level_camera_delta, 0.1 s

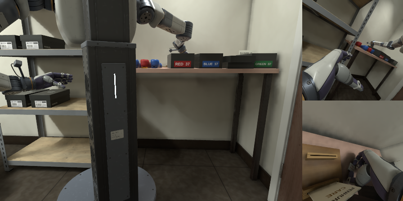R 315 37 1491, 18 97 -16, 70 -1 71, 12, tips 17 27 107, 18 65 108, 7 44 74, -10 40 66, -22 39 60. L -425 90 867, 95 23 19, 10 34 -94, 96, tips 15 12 123, 21 -106 124, 4 -106 125, -13 -107 122, -28 -104 102. Base. Camera 854, 0 21 98, 100 0 0

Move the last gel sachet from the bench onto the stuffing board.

R499502500500500500499t500501498i500499499m500500499r500500498l501500498 L500500500 B500500500
